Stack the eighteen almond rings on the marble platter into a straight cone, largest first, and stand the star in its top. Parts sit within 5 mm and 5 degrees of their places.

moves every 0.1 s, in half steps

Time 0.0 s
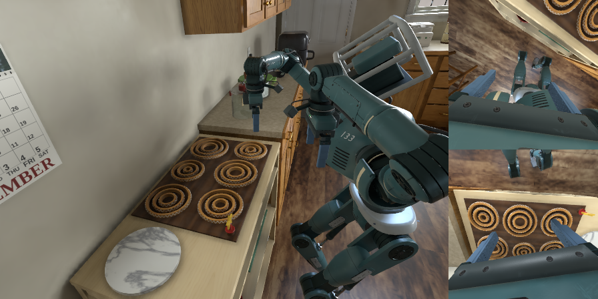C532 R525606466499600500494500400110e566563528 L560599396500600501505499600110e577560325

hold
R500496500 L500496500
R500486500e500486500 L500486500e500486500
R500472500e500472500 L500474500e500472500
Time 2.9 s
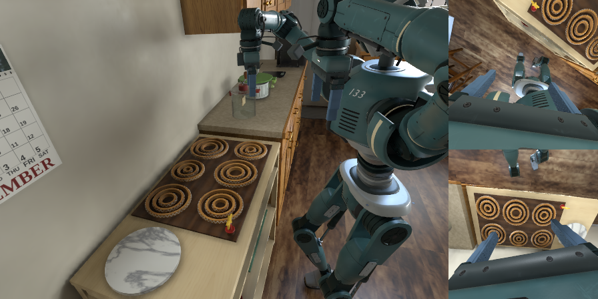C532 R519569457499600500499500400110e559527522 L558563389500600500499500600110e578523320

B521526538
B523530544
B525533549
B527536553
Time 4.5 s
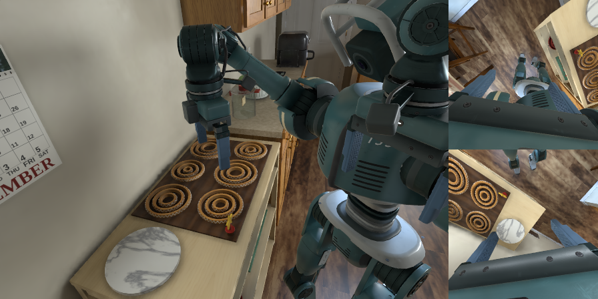C532 R491569361499600500543500410110e497527435 L555563317500600501456499590110e605523262

hold
hold
hold
hold
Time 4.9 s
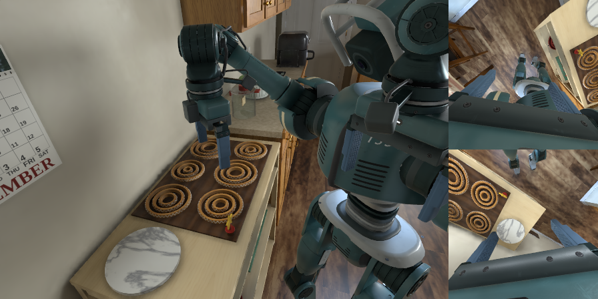C532 R491569361499600500543500410110e497527435 L555563317500600501456499590110e604523262

hold
R498508514500506500460
R496516532500514500460
R492528560500530500460
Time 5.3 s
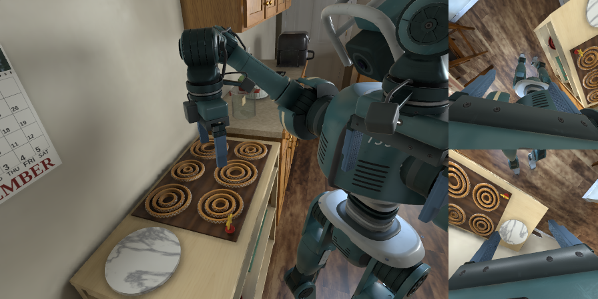C532 R490572366499600500536500407096e497528438 L555563317500600501456499590110e604523262

R490540582500544500460
R489548594500554500460e515528591
R490548597500560500460e523532591
R492546593502562501460e524538587
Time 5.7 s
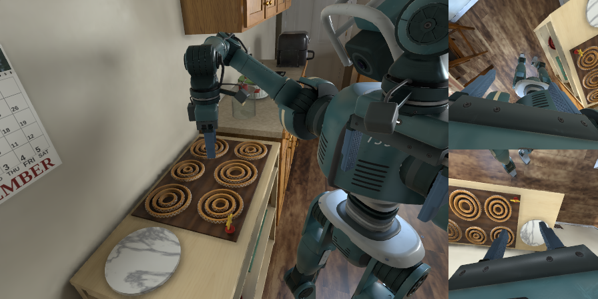C532 R488582386499600499495499400060e500534458 L555563317500600501456499590110e604523262

R493544589502564499460e524544579
R492542585501566498467e528546574
R493540581500566500500
R496538578502566501500
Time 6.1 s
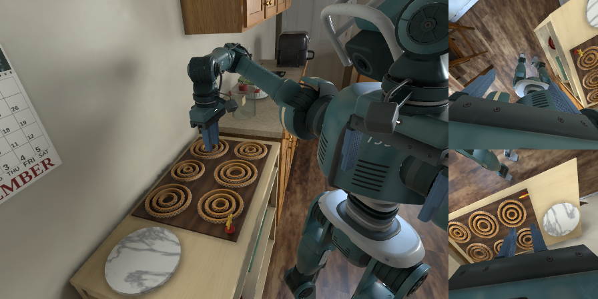C532 R487591404499600499448499415024e506545474 L555563317500600501456499590110e604523262

R496538576502568501500
R495536571502568501500
R496536569502566501500
R498536570502566501500
